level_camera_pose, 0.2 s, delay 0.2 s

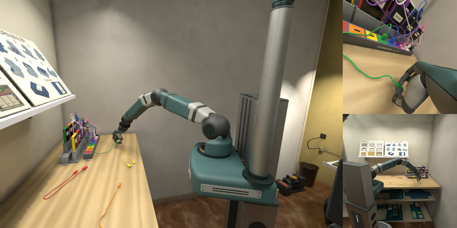R -379 475 1159, 3 100 4, -79 0 62, 1, tips 18 35 106, 18 58 108, 6 45 63. Base. Camera 501, 1 20 98, 100 -3 0
R405619540503600504421500562001t500500500i500500500m500500500 B500500500

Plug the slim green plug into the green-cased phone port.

R406626542503600504422500562000t501506497i501493496
